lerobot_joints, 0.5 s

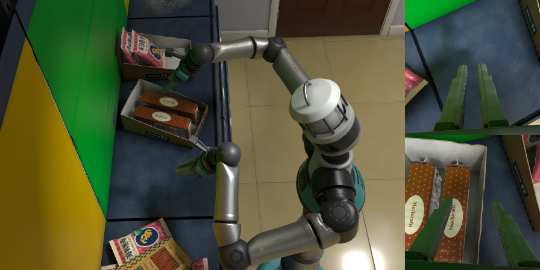R joints 97 73 -80 98 -110 80 44, 502 -406 1334, 55 -19 -81, -34 -94 -1, 56. L joints 80 20 -61 116 -129 98 59, 452 -46 1343, 63 -26 -73, -39 -92 0, 14. Torso joints 482. Camera 358 757 2643, 2 -58 -81, -100 2 -3
{"right_j1.pos": 96.6, "right_j2.pos": 72.6, "right_j3.pos": -79.6, "right_j4.pos": 97.6, "right_j5.pos": -110.5, "right_j6.pos": 80.3, "right_j7.pos": 44.2, "right_grip.pos": 70, "left_j1.pos": 79.7, "left_j2.pos": 19.8, "left_j3.pos": -61.1, "left_j4.pos": 116.4, "left_j5.pos": -128.5, "left_j6.pos": 98.3, "left_j7.pos": 58.7, "left_grip.pos": 18, "t1.pos": 482.0}

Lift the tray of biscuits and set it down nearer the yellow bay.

{"right_j1.pos": 96.2, "right_j2.pos": 73.5, "right_j3.pos": -79.3, "right_j4.pos": 95.0, "right_j5.pos": -110.5, "right_j6.pos": 78.8, "right_j7.pos": 40.9, "right_grip.pos": 70, "left_j1.pos": 83.2, "left_j2.pos": -2.1, "left_j3.pos": -69.1, "left_j4.pos": 91.4, "left_j5.pos": -139.4, "left_j6.pos": 91.2, "left_j7.pos": 61.0, "left_grip.pos": 18, "t1.pos": 482.0}
